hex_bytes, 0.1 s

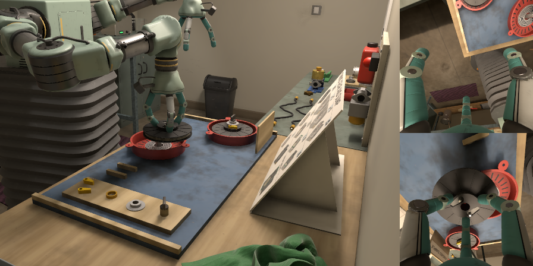R -81 334 907, 1 100 -1, -26 1 96, 53, tips 0 -36 146, 28 16 145, -30 16 145. L -25 163 1257, 0 100 0, -20 0 -98, 142, tips 0 82 147, 71 -41 147, -71 -41 147. Base. Camera 452, 1 37 93, 100 -3 0

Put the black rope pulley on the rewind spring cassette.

83E8AE8237FB8028A6BD180080080080C7FF8067F3802801800800800800800800000800800800800800800800800800800800800
